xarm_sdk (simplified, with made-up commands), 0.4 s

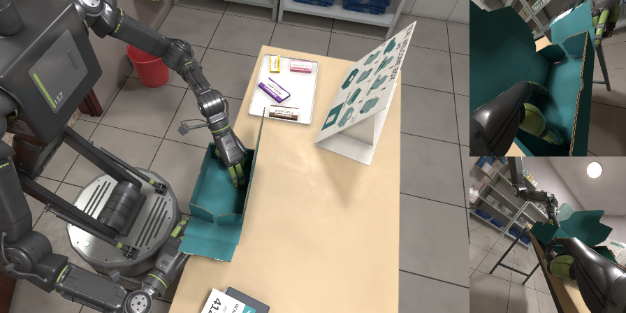R 469 -209 795, 14 66 -74, 13 73 67, 0, tips 33 78 95, 29 112 120, 5 41 64, -10 38 59, -22 38 55. L 528 30 835, 7 -4 -100, -74 66 -8, 92, tips 15 7 125, 24 -100 125, 7 -100 125, -10 -40 66, -22 -39 60. Base. Camera 706 -499 1759, -16 53 -83, 96 29 0
right.set_servo_cartesian([469.5, -208.8, 795.5, 137.8, 1.0, 168.7])
right.set_gripper_position(0)
right.move_thumb(33.0, 77.8, 94.8)
right.move_index(29.3, 111.8, 120.4)
right.move_middle(5.2, 40.8, 63.7)
right.move_ring(-10.5, 38.1, 58.6)
right.move_little(-21.7, 37.5, 54.6)
left.set_servo_cartesian([528.5, 30.0, 835.4, -175.4, 0.7, -131.7])
left.set_gripper_position(815)
left.move_thumb(14.7, 6.8, 124.6)
left.move_index(23.9, -100.5, 125.4)
left.move_middle(6.8, -100.1, 125.4)
left.move_ring(-10.0, -39.8, 65.7)
left.move_little(-21.7, -39.3, 59.5)
base.move(0.0, 0.0, 0.0)

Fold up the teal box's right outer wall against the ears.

right.set_servo_cartesian([451.5, -213.1, 790.9, 138.1, 1.2, 168.7])
right.move_index(28.5, 109.6, 121.0)
right.move_middle(5.2, 39.9, 63.8)
right.move_ring(-9.8, 37.5, 58.5)
right.move_little(-21.4, 37.0, 55.2)
left.set_servo_cartesian([528.7, 30.0, 835.4, -175.3, 0.7, -131.7])
left.set_gripper_position(813)
left.move_thumb(15.4, 6.7, 125.0)
left.move_index(23.9, -100.4, 125.4)
left.move_middle(7.3, -99.8, 125.6)
left.move_ring(-10.0, -39.7, 65.9)
left.move_little(-21.2, -39.2, 59.1)
base.move(0.1, 0.3, 0.0)
